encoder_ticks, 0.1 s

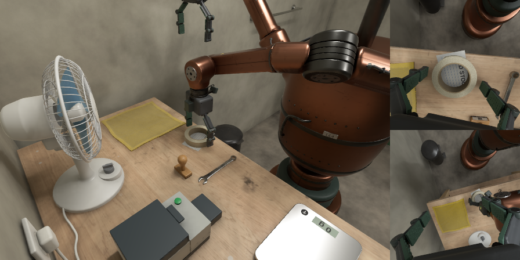R joints 36 135 -1 108 141 -103 23, 372 -465 336, 0 0 -100, 0 100 0, 138. L joints 128 -4 -95 64 125 -71 75, 490 -305 21, 0 0 -100, 18 98 0, 138. Torso joints 295. Camera 954 200 565, -53 -60 -60, -75 66 -1
2462,3589,2038,3275,3658,875,2310,138,3506,2003,962,2779,3468,1238,2903,138,295

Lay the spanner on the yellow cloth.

2463,3589,2038,3276,3658,875,2310,138,3536,2027,989,2778,3486,1201,2896,138,295
